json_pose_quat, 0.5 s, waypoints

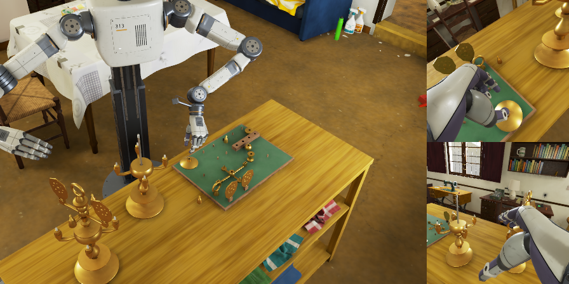R 550 -425 1178, 2 69 -72, 79 44 44, 96, tips 15 -12 123, 21 106 124, 4 106 125, -13 107 122, -28 104 102. L 464 129 935, 4 -34 -94, -100 -6 -2, 20, tips 15 -22 124, 15 -72 125, 7 -43 74, -9 -40 66, -21 -39 59. Base. Camera 1721 -324 2156, -68 31 -66, 38 93 4
{"right": {"position": [0.550, -0.425, 1.178], "rotation": [0.155, -0.409, -0.833, -0.338], "gripper": 0.096, "thumb": [0.015, -0.012, 0.123], "index": [0.021, 0.106, 0.124], "middle": [0.004, 0.106, 0.125], "ring": [-0.013, 0.107, 0.122], "little": [-0.028, 0.104, 0.102]}, "left": {"position": [0.464, 0.129, 0.935], "rotation": [0.112, 0.714, -0.678, 0.134], "gripper": 0.020, "thumb": [0.015, -0.022, 0.124], "index": [0.015, -0.072, 0.125], "middle": [0.007, -0.043, 0.074], "ring": [-0.009, -0.040, 0.066], "little": [-0.021, -0.039, 0.059]}, "base": [0.000, 0.000, 0.000]}

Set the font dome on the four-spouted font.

{"left": {"position": [0.459, 0.145, 0.890], "rotation": [0.127, 0.735, -0.650, 0.146], "gripper": 0.021, "index": [0.015, -0.071, 0.125], "ring": [-0.010, -0.040, 0.066]}}
